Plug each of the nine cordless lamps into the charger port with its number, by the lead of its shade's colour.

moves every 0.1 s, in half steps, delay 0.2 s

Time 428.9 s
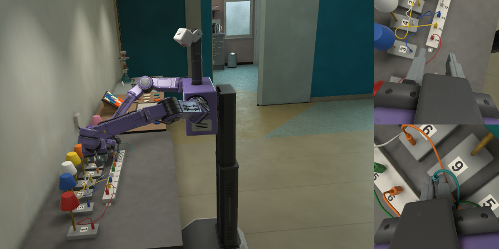C522 R359727687476582449410500543011e425631757 L392668574490577564598495521040e474613572

hold
hold
hold
R499500503
R501504502
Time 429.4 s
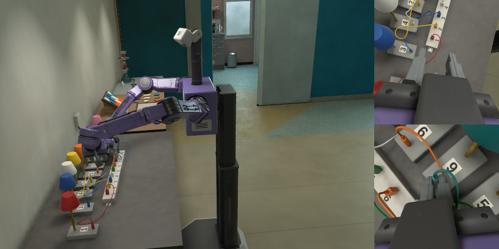C522 R357727688476582449410500543011e425632758 L392668575490577564598495521040e474613572

R501506502
R501510502
R500512500
R500516500
R500522500
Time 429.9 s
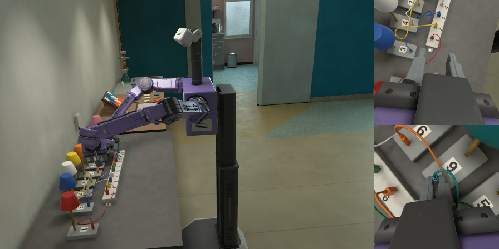C522 R357728688476582449410500543011e425633758 L392668575490577564598495521040e474613572

R501524502
R501530502
R501532502
hold
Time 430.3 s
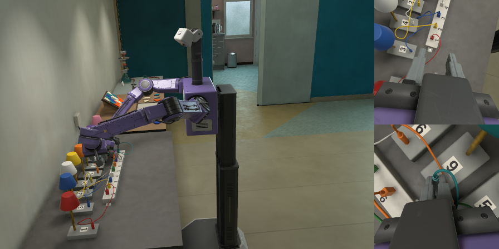C522 R357730688475582448410500543011e425635758 L393667575490577564598495521040e474613572

R501524502
hold
hold
R501514502
